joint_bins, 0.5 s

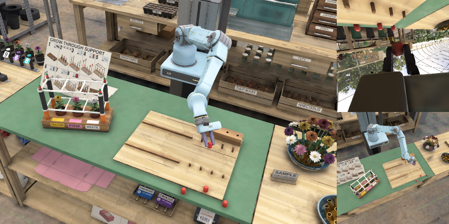R joints -46 67 -41 76 106 43 70, 738 363 130, 58 52 -63, -66 75 1, 21. Torso joints 571. Base. Camera 1703 525 1064, -73 -27 -63, -39 92 5

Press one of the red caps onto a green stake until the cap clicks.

134 108 110 165 155 120 126 0 128 128 128 128
